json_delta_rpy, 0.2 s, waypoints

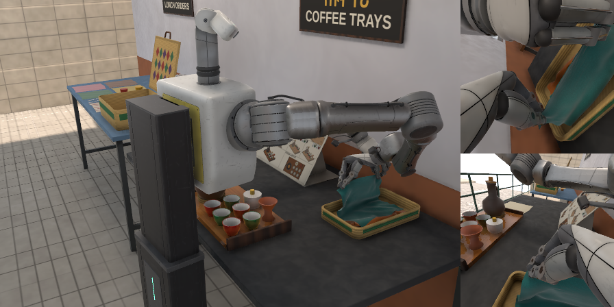R 546 -63 132, -45 14 -88, 11 99 9, 0, tips 18 45 135, 26 52 135, 6 51 136, -11 51 132. L 733 -68 121, 40 -5 -91, 11 99 0, 0, tips 17 -44 136, 25 -54 136, 7 -52 136, -11 -51 131. Base. Camera -575 -1086 828, 50 79 -36, 83 -55 -4

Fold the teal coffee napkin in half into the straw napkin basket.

{"right": {"position": {"x": -1.5, "y": -17.9, "z": -16.3}, "rotation": {"roll": 4.2, "pitch": -0.5, "yaw": 0.0}, "thumb": {"thumb_x": 2.6, "thumb_y": 19.7, "thumb_z": -7.3}, "index": {"index_x": -3.3, "index_y": -9.4, "index_z": -3.8}, "middle": {"middle_x": -0.1, "middle_y": -5.8, "middle_z": -3.1}, "ring": {"ring_x": 0.0, "ring_y": -0.2, "ring_z": -0.1}}, "left": {"position": {"x": -1.8, "y": -18.7, "z": -12.8}, "rotation": {"roll": 0.0, "pitch": -0.1, "yaw": -0.1}, "thumb": {"thumb_x": 2.6, "thumb_y": -21.8, "thumb_z": -8.4}, "index": {"index_x": -2.9, "index_y": 11.6, "index_z": -3.8}, "middle": {"middle_x": -0.5, "middle_y": 5.8, "middle_z": -3.1}, "ring": {"ring_x": 0.0, "ring_y": -0.7, "ring_z": 0.0}}}
